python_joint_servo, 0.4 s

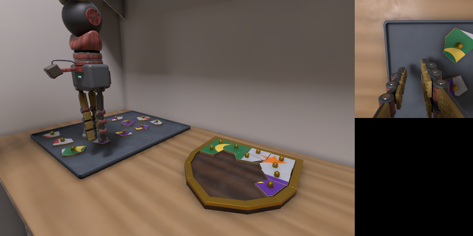R joints 10 13 45 102 -2 20 5, 469 -83 79, 0 -1 -100, 23 97 -1, 24. Torso joints 339. Base. Camera 127 -460 265, 88 37 -29, 39 -92 1
arm.servo_j([0.181, 0.225, 0.782, 1.786, -0.034, 0.343, 0.084])
arm.gripper.move(0.024)
torso.move(0.339)
base.move(0.000, 0.000, 0.000)

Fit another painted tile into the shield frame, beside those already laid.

arm.servo_j([-0.008, 0.240, 0.810, 1.797, -0.005, 0.290, 0.473])
